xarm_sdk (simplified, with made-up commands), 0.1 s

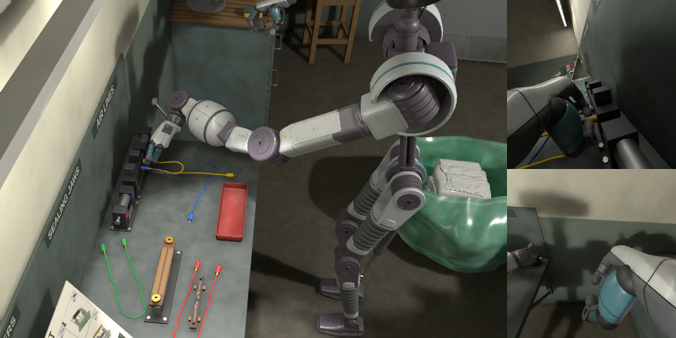R 516 -425 332, 11 43 -90, 97 -25 0, 11, tips 24 36 134, 26 81 135, 9 54 93. L 843 103 58, 36 39 -85, 11 -92 -37, 0, tips 22 -47 132, 27 -74 135, 9 -56 78. Base. Camera 326 1558 1464, 7 -73 -68, -99 -14 5
right.set_servo_cartesian([515.6, -425.4, 332.3, -179.9, -26.3, 75.2])
right.set_gripper_position(76)
right.move_thumb(24.4, 36.4, 133.5)
right.move_index(25.9, 80.8, 135.1)
right.move_middle(8.5, 54.0, 93.0)
left.set_servo_cartesian([842.8, 102.6, 57.7, -156.2, -21.8, -2.7])
left.set_gripper_position(0)
left.move_thumb(22.3, -46.7, 132.0)
left.move_index(26.6, -74.2, 135.4)
left.move_middle(8.7, -55.8, 78.4)
base.move(0.0, 0.0, 0.0)

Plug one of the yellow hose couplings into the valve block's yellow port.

right.set_servo_cartesian([517.4, -425.7, 330.9, -179.7, -26.3, 75.1])
right.set_gripper_position(80)
right.move_thumb(24.5, 36.3, 133.6)
right.move_index(26.0, 80.4, 135.7)
right.move_middle(8.5, 54.2, 92.4)
left.set_servo_cartesian([843.4, 101.4, 56.6, -156.2, -21.3, -3.0])
left.move_thumb(22.7, -45.7, 132.0)
left.move_index(26.6, -74.6, 135.4)
left.move_middle(8.7, -55.8, 78.5)
base.move(0.4, 0.0, 0.0)
